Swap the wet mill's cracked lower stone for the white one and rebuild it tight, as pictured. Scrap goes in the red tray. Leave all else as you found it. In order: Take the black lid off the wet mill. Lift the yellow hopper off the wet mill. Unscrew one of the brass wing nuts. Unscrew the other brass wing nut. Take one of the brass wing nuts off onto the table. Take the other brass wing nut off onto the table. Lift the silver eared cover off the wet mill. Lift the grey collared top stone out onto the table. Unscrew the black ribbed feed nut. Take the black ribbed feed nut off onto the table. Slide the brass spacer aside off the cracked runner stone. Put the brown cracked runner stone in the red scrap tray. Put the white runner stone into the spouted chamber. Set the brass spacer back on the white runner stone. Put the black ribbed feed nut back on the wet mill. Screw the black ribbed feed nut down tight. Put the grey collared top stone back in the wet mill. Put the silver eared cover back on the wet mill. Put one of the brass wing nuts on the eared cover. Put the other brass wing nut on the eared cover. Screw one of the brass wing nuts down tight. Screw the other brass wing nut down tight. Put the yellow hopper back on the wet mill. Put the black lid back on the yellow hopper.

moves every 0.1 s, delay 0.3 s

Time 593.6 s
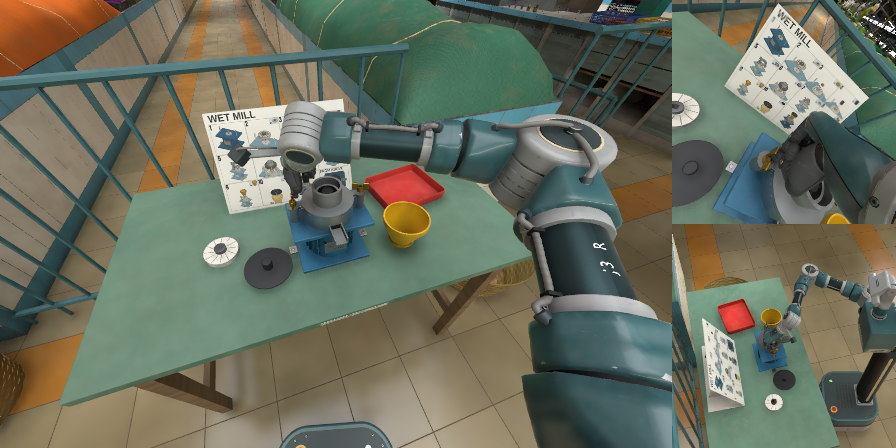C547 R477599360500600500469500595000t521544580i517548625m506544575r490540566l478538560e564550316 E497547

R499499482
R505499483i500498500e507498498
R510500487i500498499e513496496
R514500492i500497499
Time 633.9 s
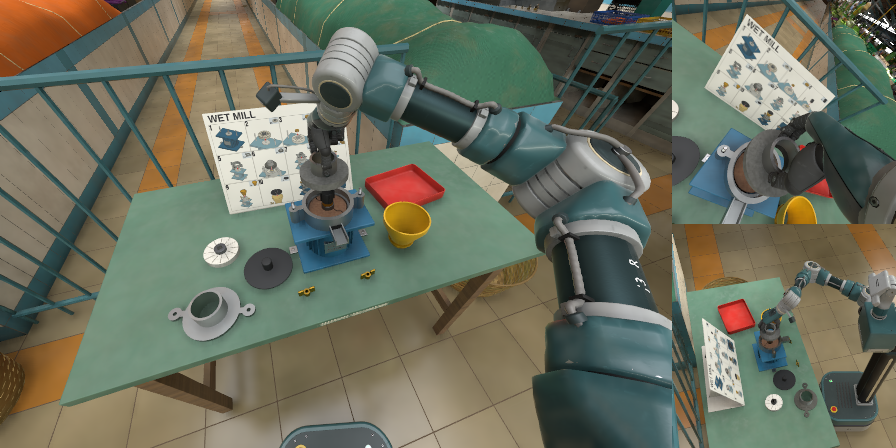C547 R491579364500600500476500597049t514513624i524577626m505578625r490543556l478541551e572553314 E497547

R450526512501514500500
R453531512501513500500
R457535511500512500500
R460540510501511500500e449518498
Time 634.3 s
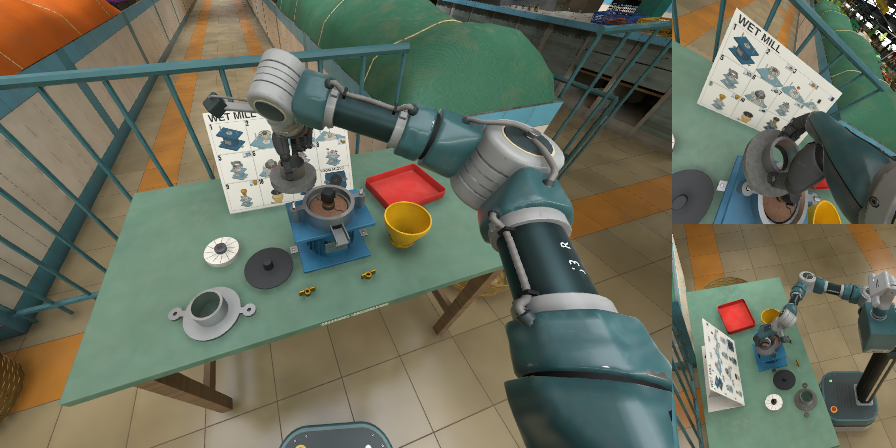C547 R471588369500600500496500600049t515513624i524577626m505578625r490543556l478541551e551554319 E497547

R464543509501510500500e450519495
R469547507501509500500e456521492
R474550506501508500500e461525489
R481551504501505500500e468527489
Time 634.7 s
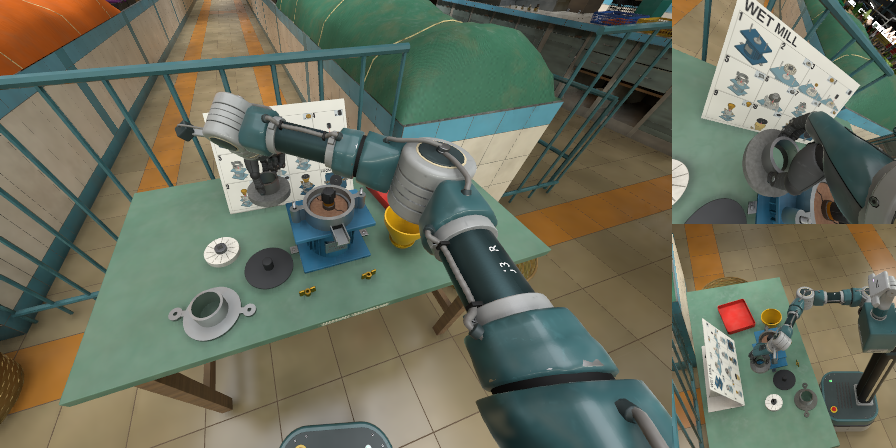C547 R453607374500600499514501599049t515513624i524577626m505578625r490543556l478541551e529561318 E497547

R487550503501503500500e474527489
R493544501e482524491
R497536500e488519493
R500525499
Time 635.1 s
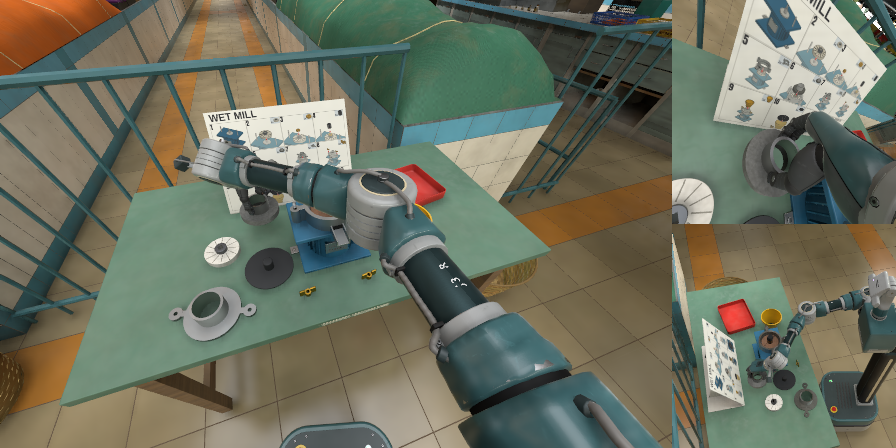C547 R446625376501600500521500598049t515513624i524577626m505578625r490543556l478541551e516571314 E497547

R501515499
R500506499
R500501499t503541488
hold
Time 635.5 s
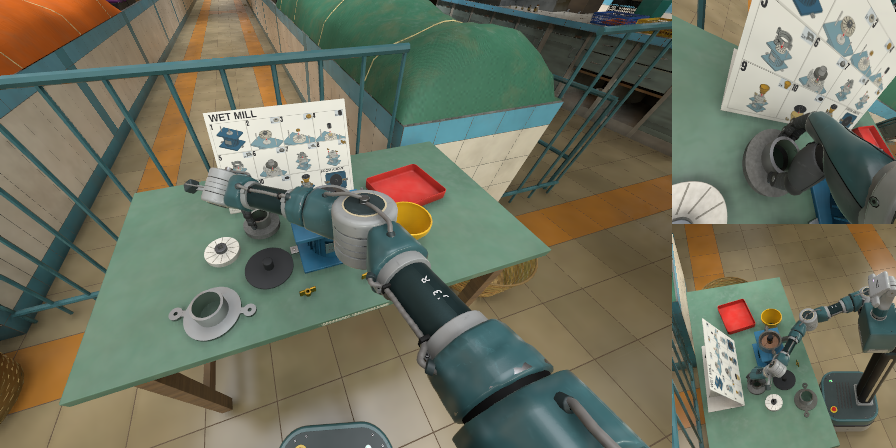C547 R445638376500600500521500598049t515513624i524577626m505578625r490543556l478541551e513577312 E497547

hold
R501498499
hold
hold
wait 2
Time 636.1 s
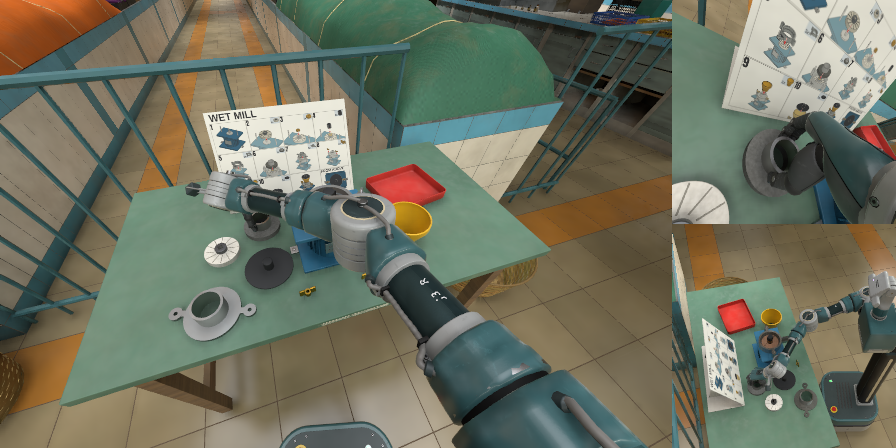C547 R445638376500600500521500598049t515513624i524577626m505578625r490543556l478541551e513578311 E497547

R502498498
hold
hold
R500499499
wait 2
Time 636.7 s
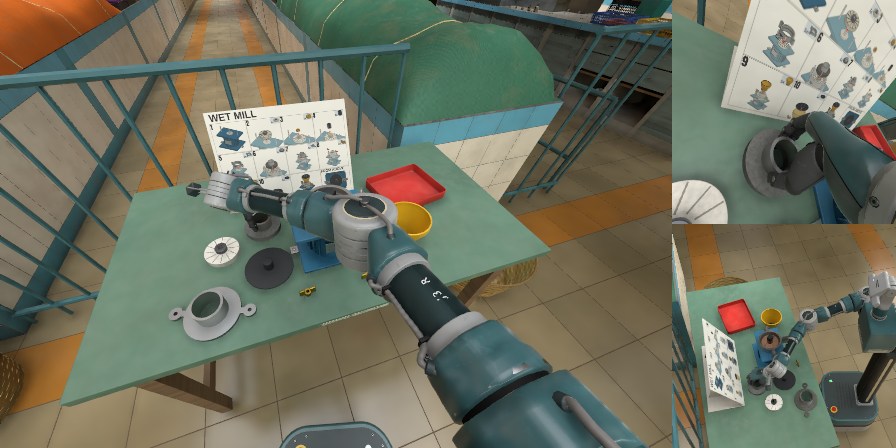C547 R445638376500600500521500598049t515513624i524577626m505578625r490543556l478541551e513578312 E497547

R500501499t502541488m501479494
R500504499
R500498499
hold
hold
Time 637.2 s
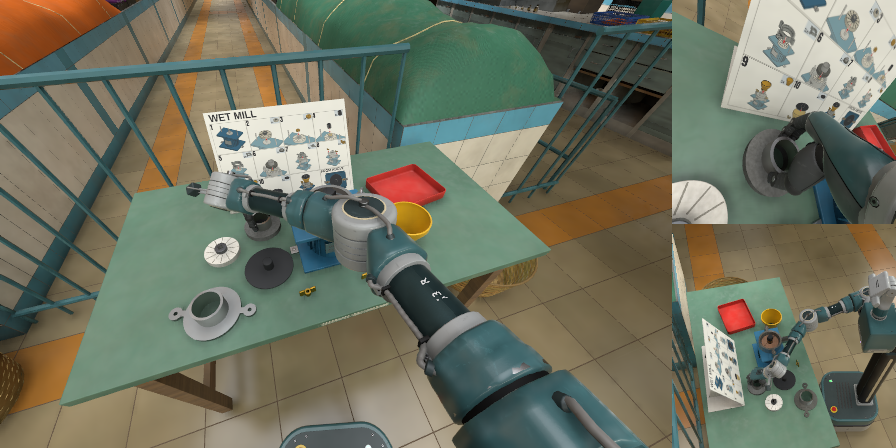C547 R445638377500600500521500598049t515513624i524576626m506578625r490543556l478541551e513578312 E497547

hold
hold
hold
R501498498t504535492i498482496m499482495
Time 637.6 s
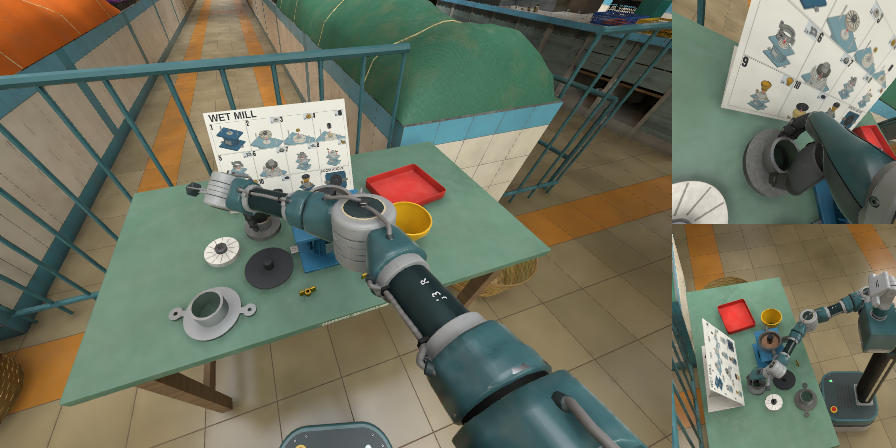C547 R445638376500600500521500598049t513513624i524576626m507578626r490543556l478541551e513578312 E497547

Rt502515498i499492499m499492498
Rt500499500i500501500m500500501
R500497499t500499500m500501500
R500496499t500499500i500502500m500502500
R500495499t500499500i500502500m500502499
R501488499t500497500i500505500m500504500
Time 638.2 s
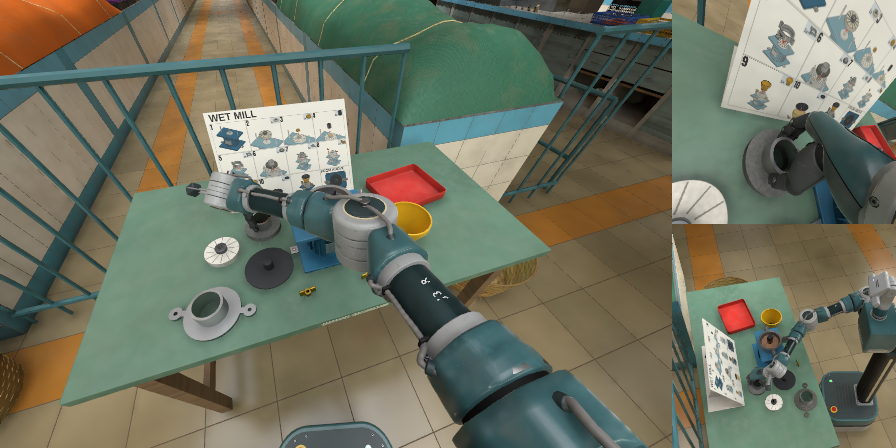C547 R445638376500600500521500598053t513511624i525577626m507579626r490543556l478541551e513578312 E497547

R502479499t501493500i499509500m500509500r500497503l501498503
R504464498500499500500t501490500i499513500m500513500r500498506l500498505
R508454497500497500500t501491500i499512500m499511500r500499505l500499504
R514449495500495500500t501495500r500500503l500500502e526474511
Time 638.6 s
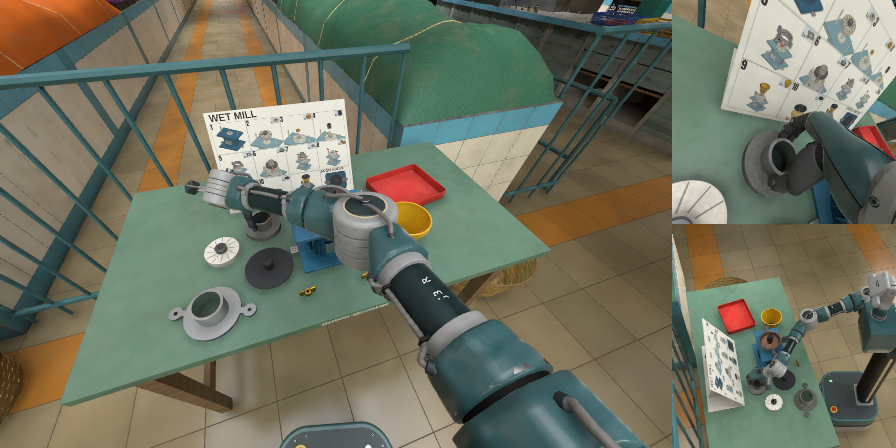C547 R445634376500600500521500598058t513508624i525581626m507583626r490543556l478541551e514575313 E497547

R521450494499493500500m499502500r500500502l500500502e533474511
R528454492499491500500m500500499r500500502e541478510
R534458490499490500500r500500502e547481508
R540465488500488500500r500500502l501500502e554486506
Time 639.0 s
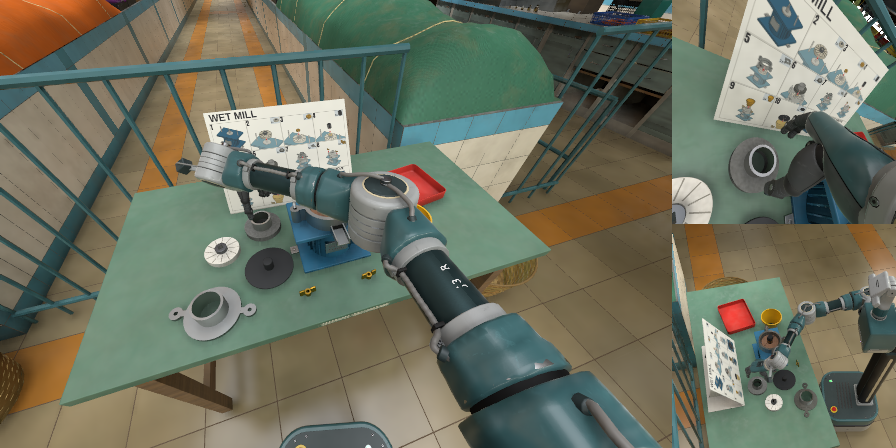C547 R449616375500600501516499599081t515499624i524594626m506595626r490541561l478540555e524566317 E497547

R544470487500487500500r500500502e558489501
R548478486499486500500r500500502
R550483486499486500500r500500502l500500502
R549489486499486500500
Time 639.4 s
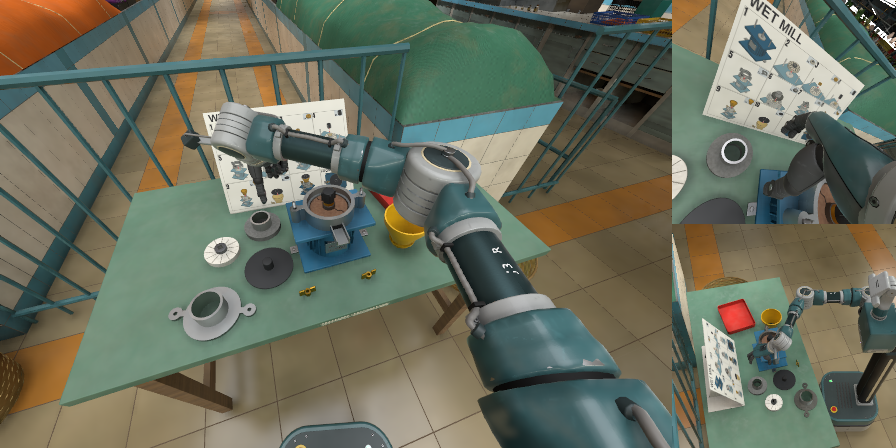C547 R464600371500600501501499600081t515499624i524595626m506594625r490540564l478539558e546559320 E497547

R546493487500487500500
R539497488499488499500
R531499490499491499500
R521499493500494500500e524499490
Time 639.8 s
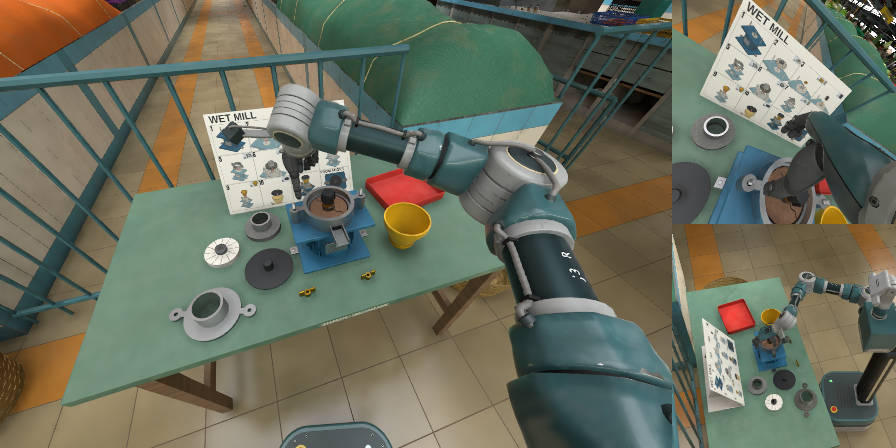C547 R484594366500600500481499598081t515499624i524595626m506594625r490540566l478539560e570560316 E497547

R513500495e516499492
R506500497e507499496
hold
hold
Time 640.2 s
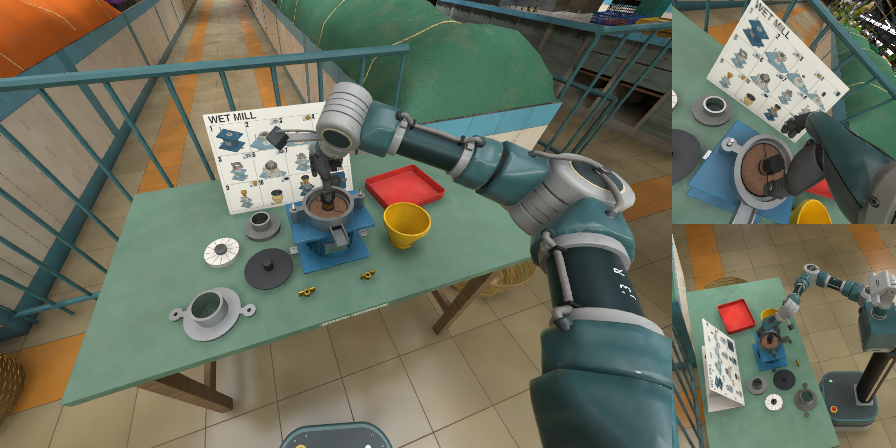C547 R496593363500600501470499595081t515499624i524595626m506594625r490540566l478539560e581560311 E497547

hold
hold
hold
R498500499
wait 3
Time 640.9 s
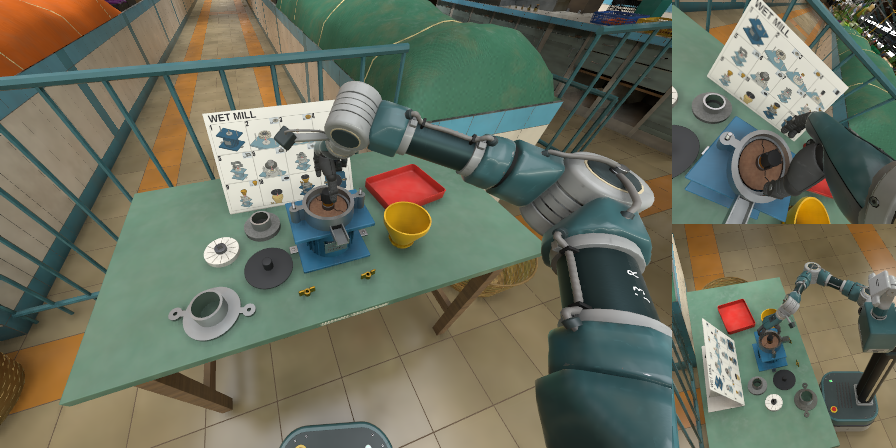C547 R497593363500600500470500595081t515499624i524595626m506594625r490540566l478539560e581560311 E497547

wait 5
Rt500501500
Rt514508501i501507498m500503500
Rt543532496i502523491m500513499r500499513l501499503
Rt557558480i502536483m499534496r497522546l498504524
Rt542578461i502534480m498545487r492572550l490537544
Rt501578453i501527480m498539483r493603516l484574529
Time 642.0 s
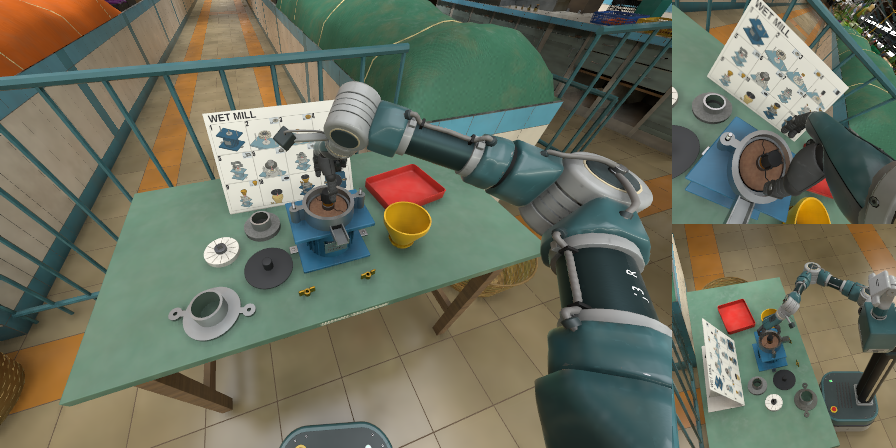C547 R497593363500600500470500595078t531507626i524603624m506598625r490540568l478539560e581560311 E497547

Rt483553466i501514487m499520486r495585486l485575505
Rt483524484m499508493l487547486
Rt492505498i501499501m500496503r500509492
Rt495494509i501488511m500459519r501479515l499496502
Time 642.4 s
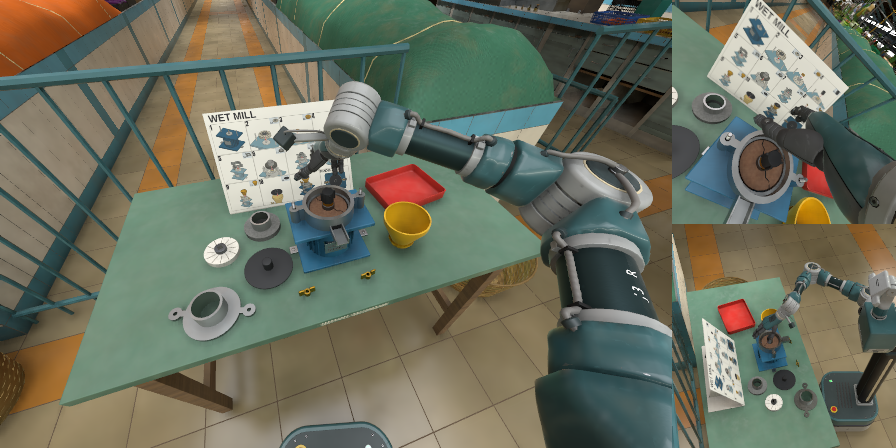C547 R497593363500600500470500595038t571589584i526639602m505644612r482622614l469590604e581560311 E497547

Rt491486515i502481516m501408503r505424518l505459515
Rt482481516i502478516m501401458r507397481l514424494
Rt478483511i502483510m500436438r507420445l516429463
Rt484491505l517462451
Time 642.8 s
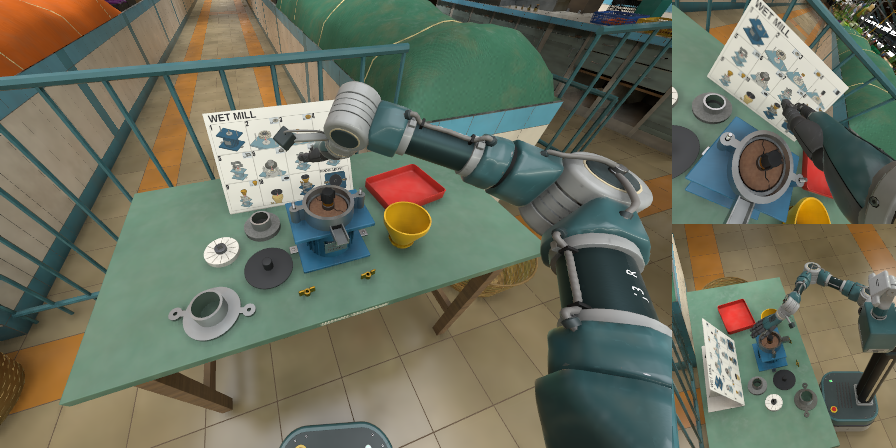C547 R497593363500600500470500595016t556599581i527636605m505624623r483632609l462614593e581560311 E497547

Rt493496501i500492504r501496473l508494470
Rt499497500i499494503m500500495r500500494l499500488
R500499499499500500500t500497501r500501496l500500496
R504500495496500499500t500497500
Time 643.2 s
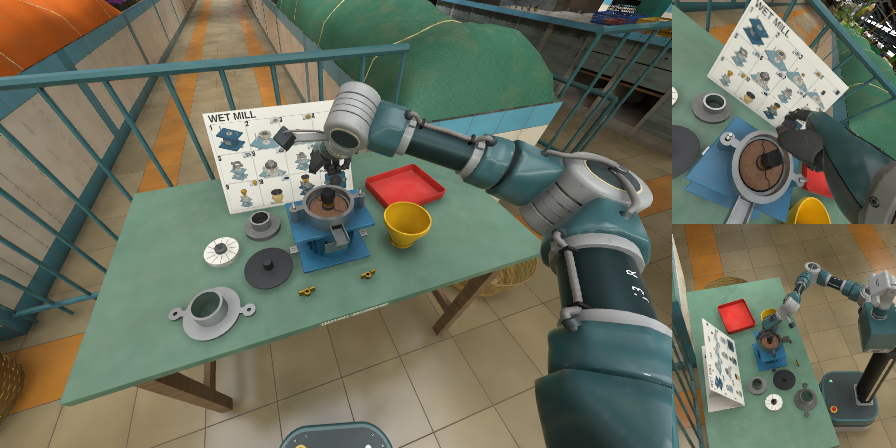C547 R497593363500600500470500595000t533581595i530615618m505540567r490537564l478537561e581560311 E497547

R510501491492500497500t499499500
R514501488490500497500
R515502488490500497500
R507509489493500498500
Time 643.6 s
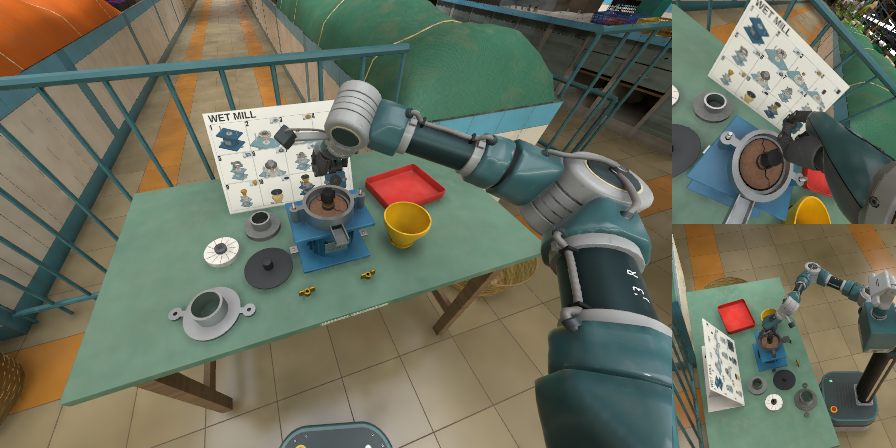C547 R499594361501600495470505595000t533578594i529610621m505540564r491538559l478537554e582559311 E497547

R498517491
R493515490
R493506489
R495500486
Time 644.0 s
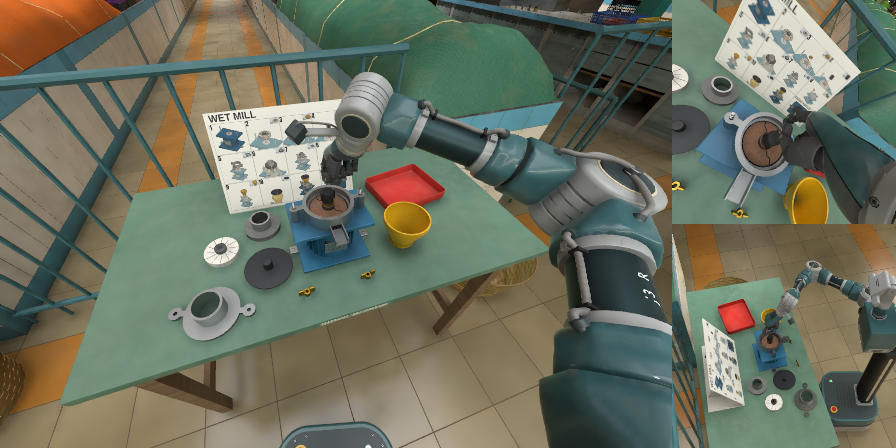C547 R503596357504599485470515594000t533578594i529610621m505540564r491538559l478537554e583560310 E497547

R498499484
R500499485
R500500486
R500500487
